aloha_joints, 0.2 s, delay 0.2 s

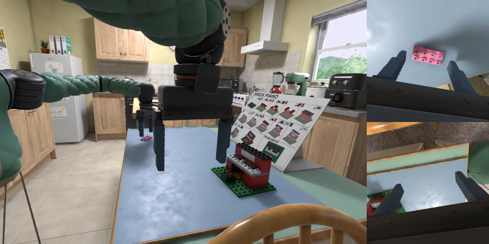R joints 109 35 -100 104 -75 87 132, 746 -72 181, 0 0 -100, -91 -42 0, 100. L joints 71 96 -72 135 90 -88 26, 472 501 47, 0 0 -100, -23 -97 0, 80. Torso joints 511. Camera 761 -354 309, -11 97 -22, 99 12 3
[1.232, 1.673, -1.253, 2.350, 1.577, -1.530, 0.450, 0.72, 1.901, 0.608, -1.742, 1.810, -1.306, 1.523, 2.308, 0.91, 0.511]

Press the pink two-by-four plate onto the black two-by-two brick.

[1.230, 1.676, -1.254, 2.350, 1.576, -1.529, 0.450, 0.72, 1.902, 0.609, -1.742, 1.811, -1.306, 1.523, 2.309, 0.91, 0.511]
